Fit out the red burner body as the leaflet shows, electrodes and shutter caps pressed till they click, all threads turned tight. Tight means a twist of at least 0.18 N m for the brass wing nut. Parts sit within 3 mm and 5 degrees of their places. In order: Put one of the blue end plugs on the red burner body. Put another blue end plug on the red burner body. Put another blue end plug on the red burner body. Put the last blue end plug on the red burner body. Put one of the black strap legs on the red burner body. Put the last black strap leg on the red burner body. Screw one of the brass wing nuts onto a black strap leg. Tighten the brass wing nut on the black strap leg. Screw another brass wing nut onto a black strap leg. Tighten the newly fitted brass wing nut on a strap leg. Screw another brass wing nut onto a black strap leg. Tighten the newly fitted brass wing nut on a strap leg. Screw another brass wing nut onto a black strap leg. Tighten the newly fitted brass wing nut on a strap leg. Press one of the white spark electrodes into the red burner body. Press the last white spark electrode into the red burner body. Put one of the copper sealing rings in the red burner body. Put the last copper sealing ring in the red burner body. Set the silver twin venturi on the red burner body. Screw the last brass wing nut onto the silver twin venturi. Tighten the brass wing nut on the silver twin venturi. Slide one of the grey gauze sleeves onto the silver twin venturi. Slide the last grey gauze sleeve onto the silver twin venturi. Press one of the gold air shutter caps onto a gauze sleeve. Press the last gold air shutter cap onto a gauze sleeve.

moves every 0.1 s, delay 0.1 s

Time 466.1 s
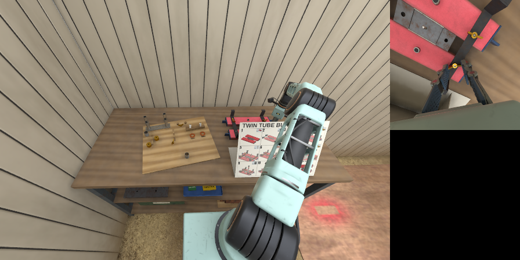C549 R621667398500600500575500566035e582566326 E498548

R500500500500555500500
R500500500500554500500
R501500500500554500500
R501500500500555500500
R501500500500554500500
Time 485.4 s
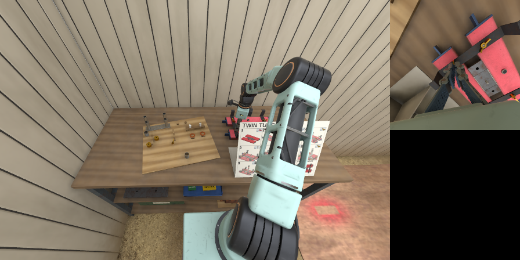C549 R567667398501600500555500583003e562545327 E498548

R500500500500558500500
R500500500500558500500
R500500500500558500500
R500500500500558500500
R500500500500557499500
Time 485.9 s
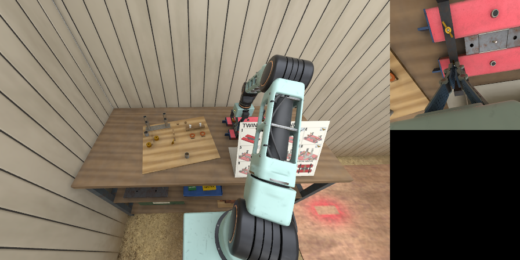C549 R567667398499600499599500488003e553544329 E498548

R500500500500557499500
R500500500500557500500
R500500500500557500500
R500500500500556500500
R500500500500558500500
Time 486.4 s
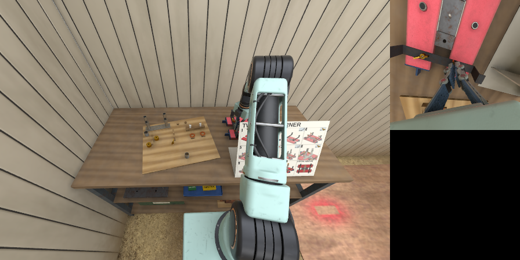C549 R567667398499600500535500406003e543544331 E498548

R500500500499558500500
R500500500499557500500
R500500500500557499500
R500500499500556499500
R500500499500557499500
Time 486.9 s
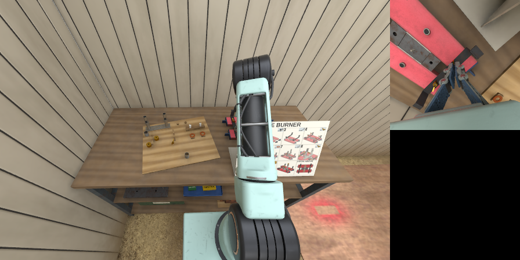C549 R567667398499600501441500419003e535546333 E498548

R500500499499558500500
R500500500499557500500
R500500500499551500500
R500500500499541499500
R500500499499524499500
